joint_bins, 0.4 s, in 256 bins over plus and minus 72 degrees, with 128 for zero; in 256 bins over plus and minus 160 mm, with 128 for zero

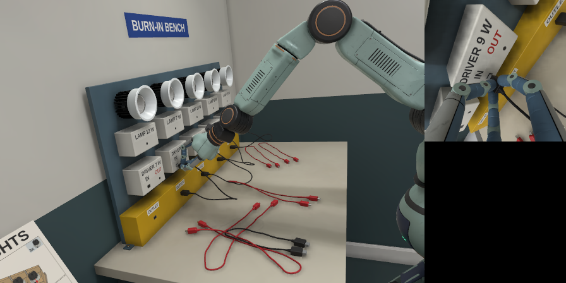R joints -10 30 99 47 -17 141, 688 75 961, 81 -6 -58, -58 4 -81, 9, tips 0 -7 144, 15 4 145, -14 4 146. Torso joints 229. Base. Camera 180 926 1298, 41 -87 -27, -91 -39 -13

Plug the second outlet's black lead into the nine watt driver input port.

128 131 123 133 130 123 18 128 128 128 128 128 128 129 128 127 128 128 128 128
